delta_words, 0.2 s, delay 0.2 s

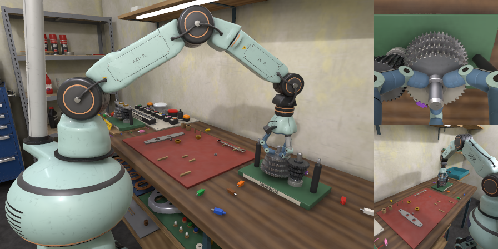R 329 344 732, 1 100 0, -14 0 99, 21, tips 0 -18 132, 16 9 132, -16 10 131. Base. Camera 1246, 0 30 95, 100 -1 0

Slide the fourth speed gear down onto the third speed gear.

R down 2 close 15t500513491i482487485m519491485 B500500500
